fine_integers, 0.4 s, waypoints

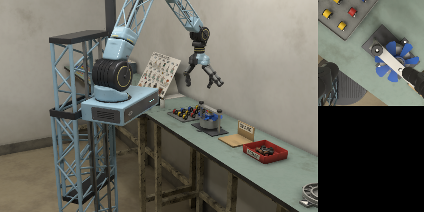R 250 605 240, 1 1 -100, 100 3 1, 95, tips 0 -61 176, 30 122 159, 0 58 178, -30 125 157. Base. Camera 969 -1486 793, -40 87 -30, 91 42 -1
25040,60522,24046,21904,22505,189,9515,0,-6061,17567,3034,12235,15913,0,5784,17766,-3034,12496,15663,0,0,0

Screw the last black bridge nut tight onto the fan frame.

24052,60328,27205,12368,28901,103,9581,0,-6100,17564,3034,12493,15667,0,5819,17766,-3034,12576,15651,8,0,-5
